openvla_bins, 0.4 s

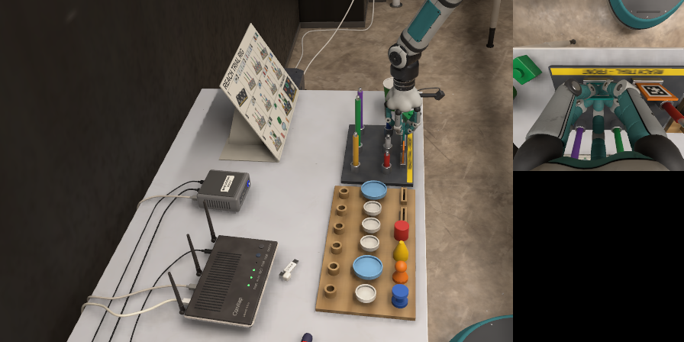R 436 -123 1772, 13 78 61, -90 35 -25, 3, tips 0 -11 144, 10 -4 144, 5 10 144, -4 5 141, -12 -2 144. Base. Camera 1087, -10 -79 -61

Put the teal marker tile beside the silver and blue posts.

128 128 128 128 128 128 8 128 117 134 142 122 137 135 142 138 122 137 135 113 125 138 128 128 128
